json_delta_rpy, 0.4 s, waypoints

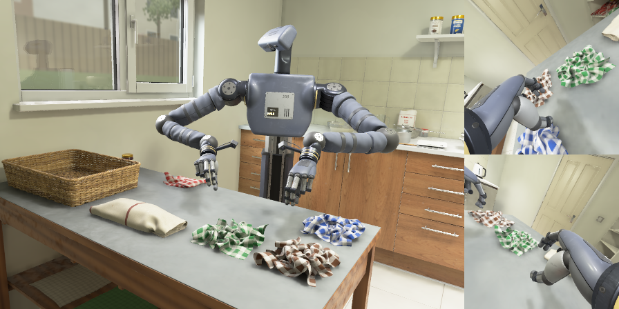R 512 -195 105, 48 26 -83, 87 -2 50, 56, tips 15 11 124, 24 82 125, 6 82 125, -10 40 66, -22 39 60. L 611 83 108, 22 -7 -97, -93 27 -23, 55, tips 15 -11 124, 24 -82 125, 6 -82 125, -10 -40 66, -22 -39 60. Base. Camera 1668 62 463, -97 -16 -21, -17 98 4

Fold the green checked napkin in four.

{"right": {"position": {"x": 53.0, "y": 23.0, "z": -14.7}, "rotation": {"roll": -15.4, "pitch": 14.2, "yaw": -1.3}, "grip": 0.59, "thumb": {"thumb_x": 0.1, "thumb_y": 0.4, "thumb_z": 0.0}, "index": {"index_x": 0.0, "index_y": 0.2, "index_z": 0.0}, "middle": {"middle_x": 0.0, "middle_y": 0.2, "middle_z": 0.0}, "ring": {"ring_x": 0.0, "ring_y": 0.0, "ring_z": 0.2}, "little": {"little_x": 0.5, "little_y": 0.6, "little_z": -0.5}}, "left": {"position": {"x": 58.3, "y": -26.4, "z": -17.6}, "rotation": {"roll": -0.1, "pitch": -1.3, "yaw": -8.6}, "thumb": {"thumb_x": 0.1, "thumb_y": -0.3, "thumb_z": 0.0}, "index": {"index_x": 0.0, "index_y": -0.2, "index_z": 0.0}, "middle": {"middle_x": 0.0, "middle_y": -0.2, "middle_z": 0.0}, "ring": {"ring_x": 0.0, "ring_y": 0.0, "ring_z": 0.1}, "little": {"little_x": 0.3, "little_y": -0.3, "little_z": -0.5}}, "base": {"forward": -0.1, "left": 0.0, "turn_left": 0.0}}
